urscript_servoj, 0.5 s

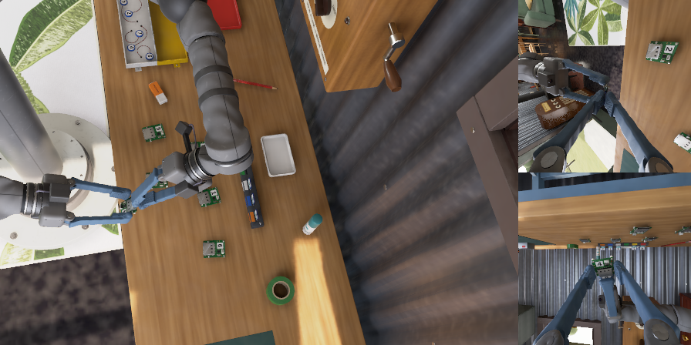R joints 35 46 -71 117 6 -32 53, 529 -26 108, 67 65 -35, -73 67 -15, 38. L joints 66 19 -69 60 143 -105 23, 552 3 128, -40 -59 -70, 56 45 -70, 1. Camera 842 -194 1165, -13 37 -92, 77 63 14
servoj([0.6125, 0.7958, -1.2305, 2.0485, 0.1120, -0.5602, 0.9207]) # right
rq_move(177) # right
servoj([1.1477, 0.3233, -1.1965, 1.0495, 2.4894, -1.8410, 0.3984]) # left
rq_move(253) # left

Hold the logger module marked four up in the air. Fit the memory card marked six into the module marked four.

servoj([0.5987, 0.7924, -1.2190, 2.0467, 0.0936, -0.5504, 0.9247]) # right
rq_move(197) # right
servoj([1.1370, 0.3196, -1.1978, 1.0582, 2.4761, -1.8270, 0.3962]) # left
rq_move(255) # left
